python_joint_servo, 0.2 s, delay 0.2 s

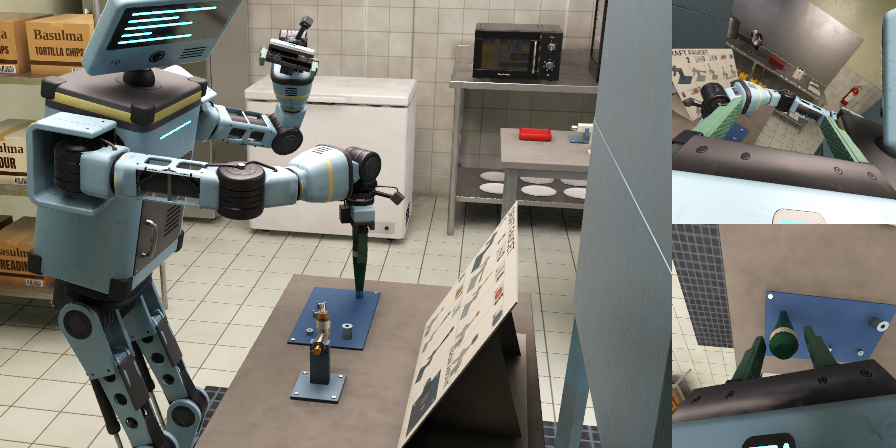R joints 96 2 -85 59 -98 90 35, 548 6 119, 1 0 -100, 37 -93 1, 54. L joints 68 48 -3 126 -64 67 12, 337 168 506, 21 -97 -12, -94 -23 25, 110. Torso joints 499. Base. Camera 875 -1691 823, -21 92 -35, 98 22 1
right.servo_j([1.677, 0.036, -1.490, 1.034, -1.712, 1.578, 0.617])
right.gripper.move(0.054)
left.servo_j([1.187, 0.837, -0.061, 2.207, -1.110, 1.176, 0.205])
left.gripper.move(0.110)
torso.move(0.499)
base.move(0.000, 0.000, 0.000)

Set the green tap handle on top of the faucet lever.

right.servo_j([1.672, 0.044, -1.489, 1.046, -1.714, 1.568, 0.620])
right.gripper.move(0.014)
